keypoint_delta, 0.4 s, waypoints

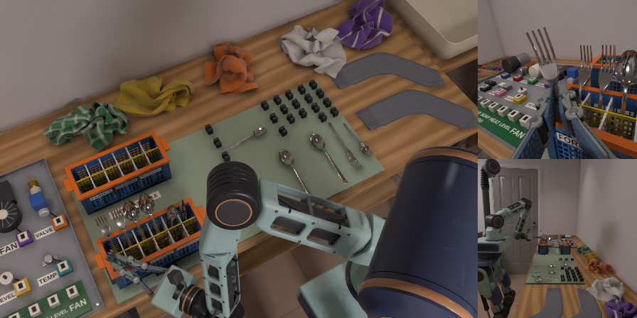R -249 1145 394, -87 15 47, 45 -14 88, 6. Base. Camera 2134, 2 86 51, 100 -2 0

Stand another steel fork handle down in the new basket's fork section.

R500511500502501506497503495 B500500500
